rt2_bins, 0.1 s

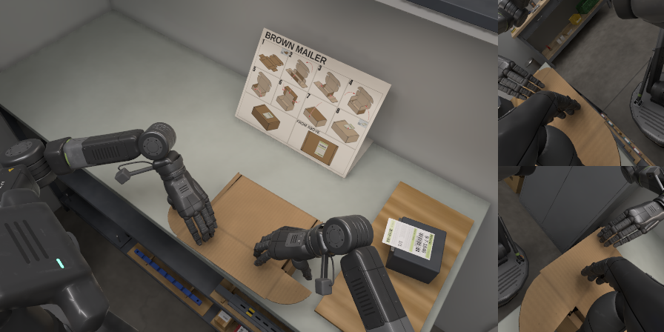R 381 -157 973, 0 0 -100, -21 98 0, 96, tips 15 -12 123, 21 106 124, 4 106 126, -12 107 121, -28 104 102. L 366 96 967, 0 0 -100, 37 93 0, 96, tips 15 12 123, 21 -106 124, 4 -106 126, -13 -107 122, -28 -102 103. Base. Camera 15 -280 1832, 53 31 -79, 51 -86 1

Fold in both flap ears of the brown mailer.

0 122 128 125 128 128 128 0 128 128 128 128 128 128 128 128 128 128 128 128 128 128 128 128 128 128 128 128 128 0 128 128 128 128 128 128 128 128 128 128 128 128 128 128 128 128 128 128
